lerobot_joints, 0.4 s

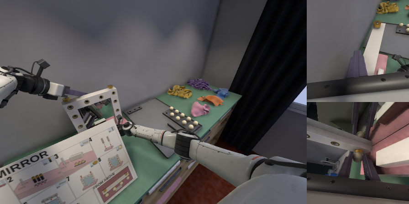R joints 51 10 -61 48 -54 28 -8, 671 86 75, 47 84 -26, 7 -33 -94, 30. L joints 105 -19 129 35 105 64 -77, 763 27 290, 48 -63 -61, -79 -61 0, 0. Torso joints 396. Base. Head -30 33. Camera 146 -45 566, 73 -42 -54, -50 -87 0
{"right_j1.pos": 51.1, "right_j2.pos": 9.5, "right_j3.pos": -60.5, "right_j4.pos": 48.2, "right_j5.pos": -53.7, "right_j6.pos": 27.6, "right_j7.pos": -7.6, "right_grip.pos": 23, "left_j1.pos": 105.1, "left_j2.pos": -18.5, "left_j3.pos": 128.9, "left_j4.pos": 34.8, "left_j5.pos": 104.8, "left_j6.pos": 64.1, "left_j7.pos": -76.9, "left_grip.pos": 0, "t1.pos": 396.4, "forward.pos": 0.0, "left.pos": 0.0, "turn_left.pos": 0.0, "pan.pos": -30.0, "tilt.pos": 33.1}

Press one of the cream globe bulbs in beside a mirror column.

{"right_j1.pos": 52.5, "right_j2.pos": 6.3, "right_j3.pos": -58.9, "right_j4.pos": 41.9, "right_j5.pos": -52.9, "right_j6.pos": 29.9, "right_j7.pos": -10.4, "right_grip.pos": 15, "left_j1.pos": 103.9, "left_j2.pos": -18.0, "left_j3.pos": 128.9, "left_j4.pos": 33.5, "left_j5.pos": 104.2, "left_j6.pos": 64.2, "left_j7.pos": -76.5, "left_grip.pos": 0, "t1.pos": 395.8, "forward.pos": -0.3, "left.pos": -0.1, "turn_left.pos": 0.0, "pan.pos": -30.0, "tilt.pos": 33.1}
